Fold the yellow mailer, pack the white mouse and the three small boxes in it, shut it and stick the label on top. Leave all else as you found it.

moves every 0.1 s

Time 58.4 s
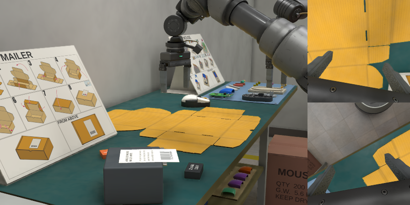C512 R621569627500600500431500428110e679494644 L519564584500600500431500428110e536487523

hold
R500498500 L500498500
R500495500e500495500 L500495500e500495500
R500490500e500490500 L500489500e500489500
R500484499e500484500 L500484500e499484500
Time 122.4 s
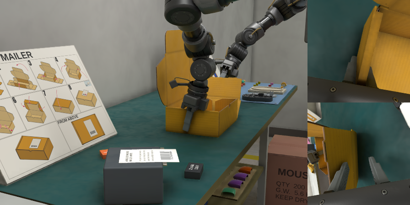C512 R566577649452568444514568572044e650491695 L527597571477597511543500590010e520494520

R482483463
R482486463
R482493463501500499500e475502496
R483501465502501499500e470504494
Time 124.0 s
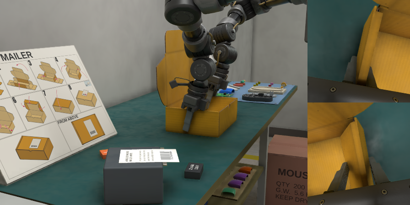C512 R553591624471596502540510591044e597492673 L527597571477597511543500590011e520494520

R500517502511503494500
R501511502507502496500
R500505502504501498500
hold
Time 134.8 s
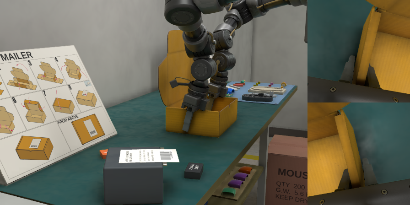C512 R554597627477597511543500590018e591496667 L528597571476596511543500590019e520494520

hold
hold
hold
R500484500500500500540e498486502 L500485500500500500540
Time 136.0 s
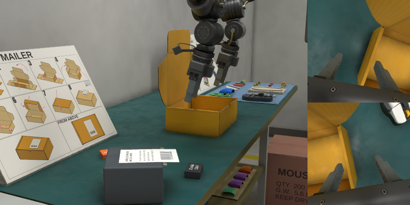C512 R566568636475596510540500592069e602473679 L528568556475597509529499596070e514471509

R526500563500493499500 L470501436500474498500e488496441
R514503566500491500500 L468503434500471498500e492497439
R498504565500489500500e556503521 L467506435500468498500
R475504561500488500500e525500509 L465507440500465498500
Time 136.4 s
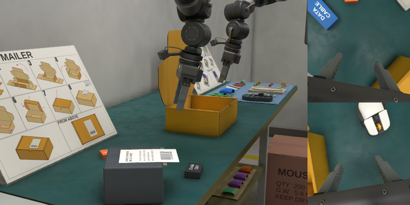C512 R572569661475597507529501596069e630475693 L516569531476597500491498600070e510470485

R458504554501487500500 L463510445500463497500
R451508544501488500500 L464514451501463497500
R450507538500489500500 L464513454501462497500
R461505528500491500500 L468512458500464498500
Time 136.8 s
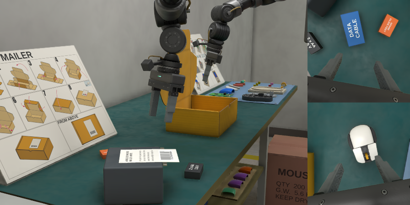C512 R555571680474597503513501599069e626475691 L502573511483598490442498582070e511473466

R474502518501494500500 L472510463500467498500
R487501508501497500500 L479508471500474499500
R495501502 L485504481500483499500
L493503490500491500500
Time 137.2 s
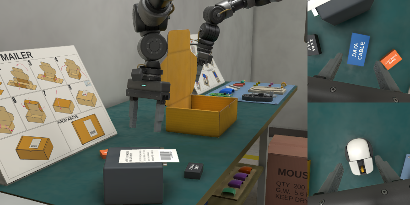C512 R548571685475597502508500600069e620476689 L492577499491598485417500555070e513476460

hold
hold
L500499501
hold
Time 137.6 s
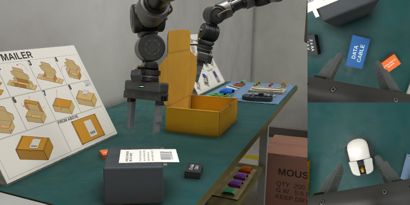C512 R547572685474597502508500600069e620476689 L492577498491598485415500552070e513476459

hold
hold
L501499500
hold
hold
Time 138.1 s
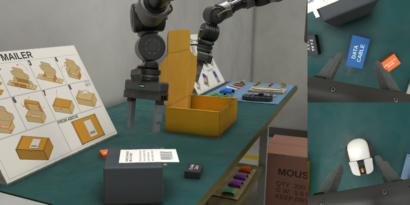C512 R547572685474597502508500600069e620476689 L492577498491598485415500553070e513476459

hold
L500515499500501500503
L499531499
L500543498e499524510
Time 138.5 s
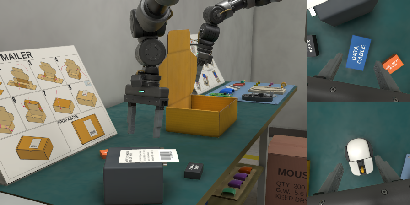C512 R548572685474597502508500600069e620476689 L492582498491598485415500553073e513480460

L499542500500501500500
L500536500
L500527500
L500514499
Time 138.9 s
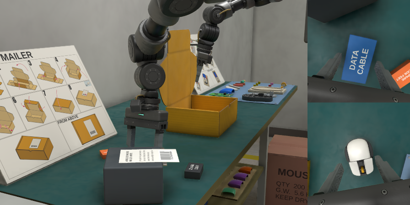C512 R547572685474597502508500600069e620476689 L492597497491598485416501554073e513489464

hold
L500500500
hold
hold
L500499500500500500497
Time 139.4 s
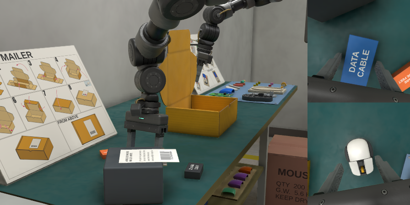C512 R547572685474597502508500600069e620476689 L492598497491598485416500554073e513490464

hold
hold
L500500500500500500497
hold
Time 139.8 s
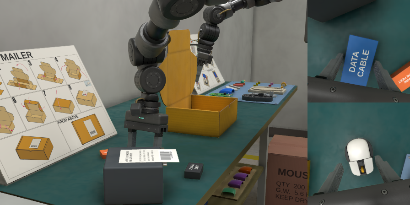C512 R548572685474597502508500600069e620476689 L492598497491598485416500554067e513489464

L500500500500500500497
hold
L500500500500500500497
hold
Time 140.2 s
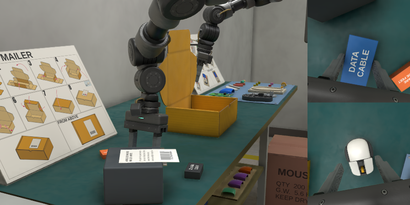C512 R548572685474597502508500600069e620476689 L491598497491598485416500554061e513490464

L500500500500500500497
hold
L500500500500500500497
hold
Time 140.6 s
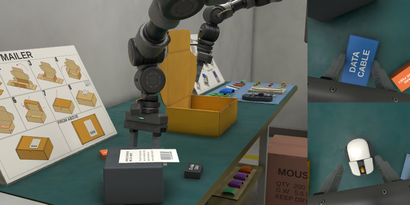C512 R548572685474597502508500600069e620476689 L491598497491598485416500554056e513490464

L500500500500500500497
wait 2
L501494500500500500497
L501484500
L500468500
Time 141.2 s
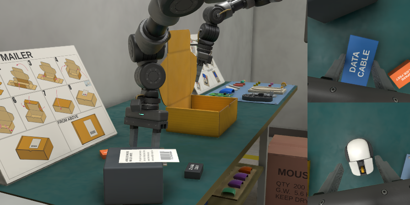C512 R547572685474597502508500600069e620476689 L492594498491598485416500554055e513488463

L501452501
L504447506500505500500
L511454514500512500500e499469498
L520469524500521500500e498476509
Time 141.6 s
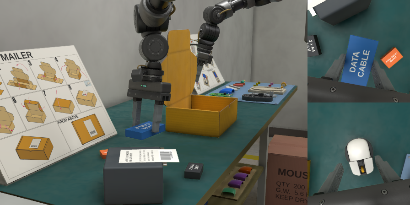C512 R548571685474597502508500600069e620476689 L494575501489598487422499563055e513476460

L526483533500529500500
L532493539499534499500
L533496543499536499500
L535497547500537500500
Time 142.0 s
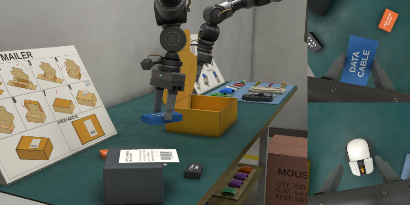C512 R547572685474597502508500600069e620476689 L506572517484598492458500591055e511472469

L536497551501536500500e497497545
Re501498500 L537498556500533500500e498499553
L535498560500529499500e502499559
L532498563500525499500
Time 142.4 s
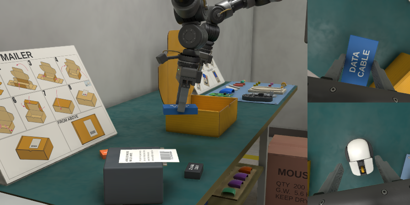C512 R548572685474597502508500600069e620476689 L521571539483598500502500600055e510472489

L529500563500521500500
L528499564501518500500
L529500564501517500500
L528499562500516500500
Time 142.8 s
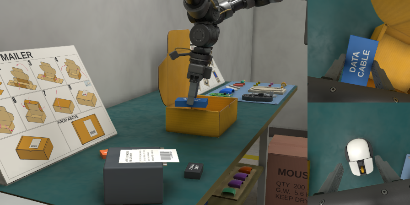C512 R547572685474597502508500600069e620476689 L532571565483598505527500596055e515474513

L526499559500516500500e523501554
L522500549500513500500e521498542
L515500535501509500500e516499529
L509501520501505500500e509504516
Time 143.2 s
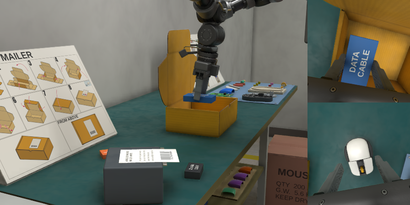C512 R548572686474597502508500600069e620476689 L540571583484599507542501591055e524474531

L503498508e503501505
Le501500502
hold
hold
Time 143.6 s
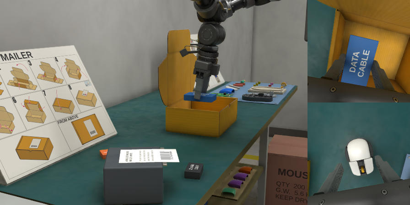C512 R547572685474597502508500600069e619475689 L540571584484598508543500590055e525474533

L497513502
L493528503
L492542502
L494545502
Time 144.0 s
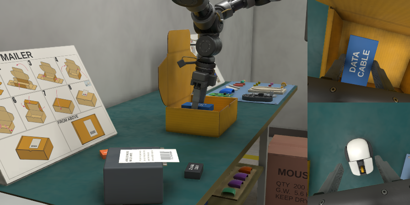C512 R548572685474597502508500600069e619475689 L538583585484599507543500590055e525481533

L497543501
L500536500
L501525500
L501515500
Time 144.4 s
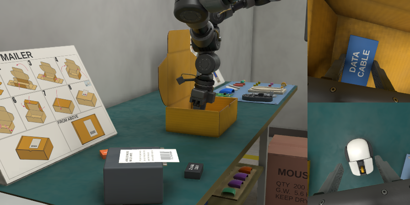C512 R548572685474597502508500600069e619475689 L538596585484598507543500590055e527492534

L500507499
hold
hold
L499500500500500500518
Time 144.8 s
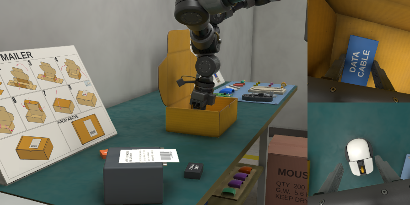C512 R548572685474597502508500600069e619475689 L538597585484598508543500590055e528494534

hold
hold
hold
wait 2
L501497500
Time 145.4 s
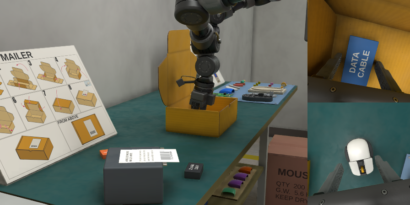C512 R548572685474597502508500600069e619475689 L537597585484598507543500590073e528494534

L501485500
L500470499
L501453499e492464498
L504445497e493458498
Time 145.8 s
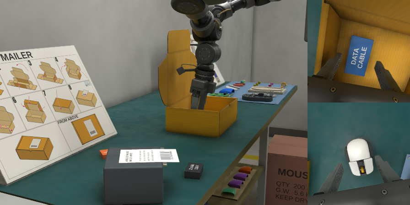C512 R547572685474597502508500600069e619475689 L538584585484598508543500590073e526486533

L507447493e493459495
L506457485500498500500
L498472471499496500500
L487485458499494500500
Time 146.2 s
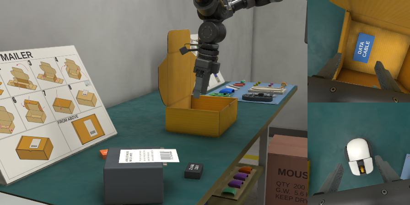C512 R548572685474597502508500600069e620476689 L539569579484598507541500591073e522473529

L477495447500493500500
L472499441500492501500
L472500439500491501500e481494444
L472500439500491501500
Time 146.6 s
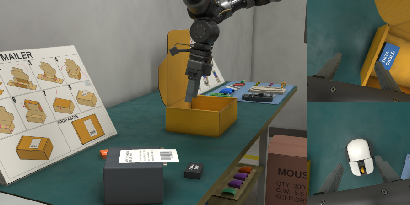C512 R547572685474597502508500600069e620476689 L528568554482598506529500596073e514471509

L470501442500491501500
L466503444499490501500
L458505450499487501500
L451507456500485502500e499501451
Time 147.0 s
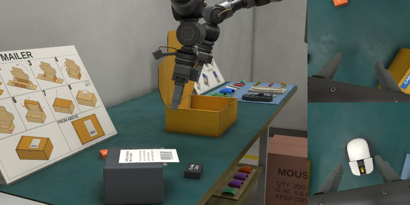C512 R548572685474597502508500600069e620476689 L513569533480598502514501599073e510470484

L445510465500483502500
L441511473500482502500
L439513480500482502500
L439513484500482503500
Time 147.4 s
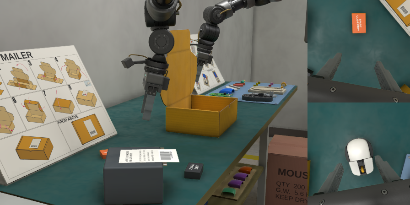C512 R548572685474597502508500600069e620476689 L490574522477597497489501599073e510473473

L441513486500483503500
L447511488500484503500
L459508491500488502500
L473505495500492502500
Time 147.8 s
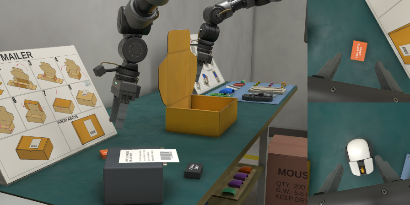C512 R547572685474597502508500600069e620476689 L470578517476597492470500595073e510478476

L487502498500496501500
L496501500
hold
hold
hold
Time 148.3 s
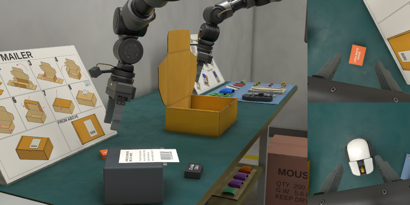C512 R548572685474597502508500600069e620476689 L468579516476597492468500595073e510479477

L500514501500500500490e500507506
L500528501e501515509
L501540500
L500541500
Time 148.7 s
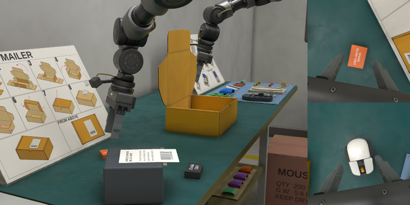C512 R548572685474597502508500600069e620476689 L468588517476597491468500595063e511485480

L500535500
L500526500
L501514500
hold
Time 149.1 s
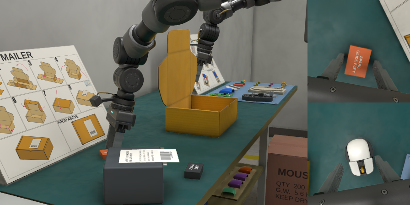C512 R547572685474597502508500600069e620476689 L468599517476597492468500595063e512493483

hold
hold
hold
L500500500500500500497
hold
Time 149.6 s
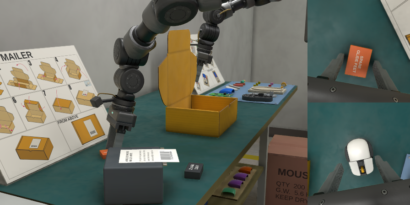C512 R547572685474597502508500600069e620476689 L468599517476597492468500595061e512493483

L500500500
L500500500500500500497
hold
L500500500500500500497
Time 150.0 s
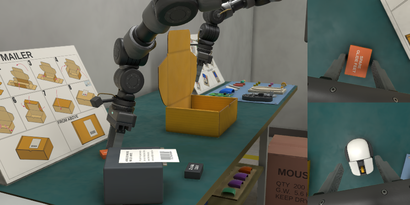C512 R548572685474597502508500600069e620476689 L468599517476597492468500595054e512493483

hold
L500500500500500500497
hold
L500499500500500500497
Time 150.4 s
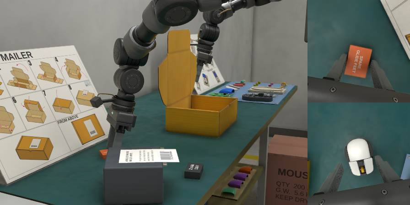C512 R548572685474597502508500600069e620476689 L468599517476597492468500595048e512493483

hold
L500500499500500500497
hold
L500500499500500500497
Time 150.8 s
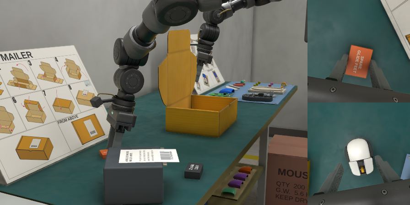C512 R548572685474597502508500600069e620476689 L468599517476597492468500595045e512493483

hold
hold
L501494500
L501484500
L500469501
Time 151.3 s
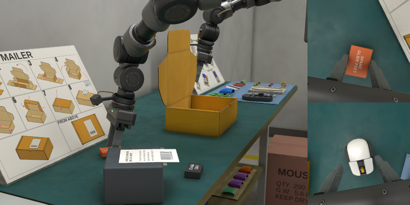C512 R547572685474597502508500600069e620476689 L468597517476597492468500595044e511491482

L501453501
L508447502500502500500
L521453505500506500500e498464484
L537467509500511500500e500471486
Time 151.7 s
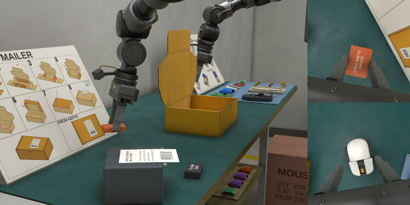C512 R547572685474597502508500600069e620476689 L472578518475597493471500596044e510478476

L552481513500516500500
L563491516500519499500
L567496518500520499500
L565496522500519499500
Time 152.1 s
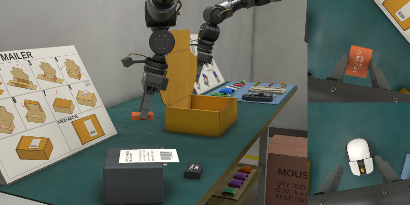C512 R548572685474597502508500600069e620476689 L494573524474597499494500600044e510473473

L564496528500519500500
L558497537500518500500e499497545
L551498546499516499500
L542499554499513499500
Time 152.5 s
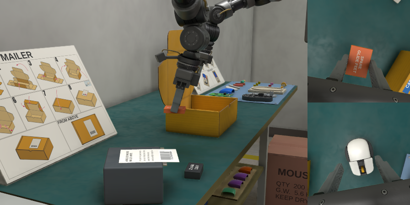C512 R548572685474597502508500600069e620476689 L517571537474596505519500598044e510472489

L536499560500511499500
L531500562500510500500
L529500563500509500500
L528500561500509500500e522502559
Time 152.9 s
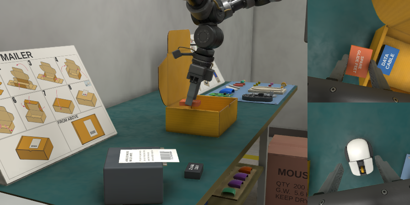C512 R547572685474597502508500600069e620476689 L530571562475597508533501594044e516474515

L526499559501508500500e523501552
L522499549501507500500e520502541
L516500535501505500500e515503528
L509500520500503500500
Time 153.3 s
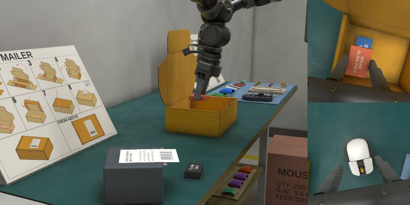C512 R548572686474597502508500600069e620476689 L539571580476597510541500591044e524475532

hold
hold
L500500499
hold
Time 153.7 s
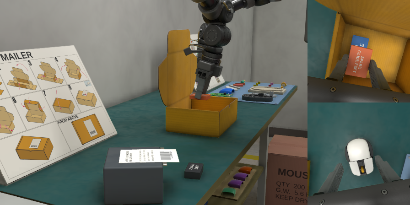C512 R547572685474597502508500600069e620476689 L540571584476597511543500590044e525475534

L500502500
L497511501
L494523502
L493535503
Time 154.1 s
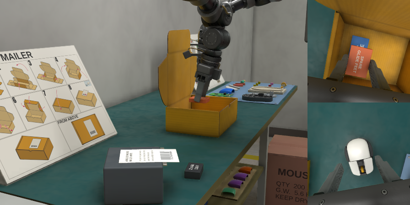C512 R548572685474597502508500600069e620476689 L539575584476597511543500590044e525478534

L494541503
L496537502
L499529500
L500520500
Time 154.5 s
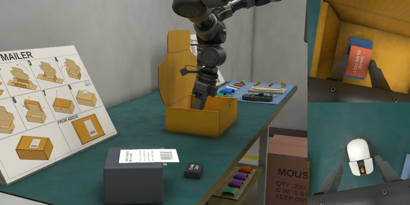C512 R547572685474597502508500600069e620476689 L537590585477597511543500590044e527489534

L500513499
L500506500
hold
hold
L500500500500500500518
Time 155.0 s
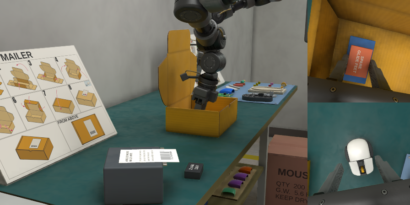C512 R548572685474597502508500600069e620476689 L537593585476597511543500590044e527492534

hold
hold
hold
hold
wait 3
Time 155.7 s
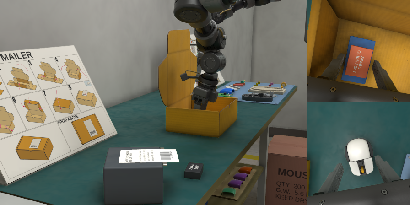C512 R548572685474597502508500600069e620476689 L537593585476597511543500590062e527492534

L500497499
L500484499
L500468500e495473500
L503452499
